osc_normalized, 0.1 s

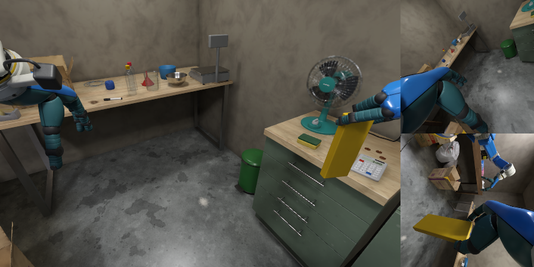R 426 -330 317, 71 0 -71, 0 100 0, 32, tips 15 14 124, 16 78 126, 6 45 63. L 458 191 283, 0 0 -100, -100 0 0, 96, tips 15 12 123, 21 -106 124, 4 -106 125. Base. Head -6 31. Camera 139 -11 482, 85 -8 -52, -10 -100 0

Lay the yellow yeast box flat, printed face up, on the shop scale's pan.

[0.000, -0.002, 0.000, 0.000, 0.000, 0.000, 0.65, 0.000, 0.000, 0.000, 0.000, 0.000, 0.000, 0.000, 0.000, 0.000, 0.000, 0.000, 0.000, 0.000, 0.000, 0.000, -1.00, 0.000, 0.000, 0.000, 0.000, 0.000, 0.000, 0.000, 0.000, 0.000, 0.162, 0.011, 0.012, 0.000, 0.000]
